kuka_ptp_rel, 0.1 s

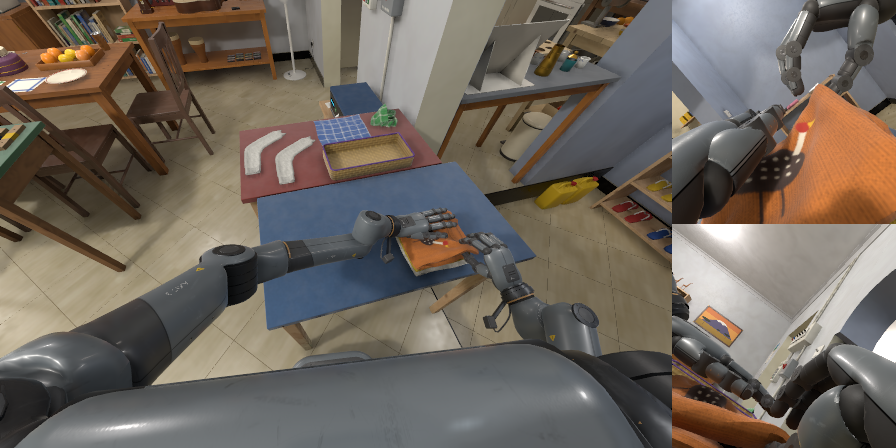R joints -42 13 28 118 127 -40 -95, 386 -397 102, 80 17 -57, 57 9 82, 22, tips 16 28 124, 25 66 124, 6 66 125, -14 66 121. L joints 52 1 -85 55 -20 9 73, 463 -315 45, 9 -49 -87, -15 85 -50, 28, tips 58 -103 74, 33 -143 96, 6 -153 102, -22 -145 97. Torso joints 685. Camera 122 -8 649, 57 -6 -82, -10 -99 0

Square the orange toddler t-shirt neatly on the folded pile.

R: PTP_REL {A1 -0.24, A2 -0.15, A3 0.16, A4 0.12, A5 0.10, A6 -0.23, A7 -0.05}
R: GRIP(33.7)
L: GRIP(27.6)
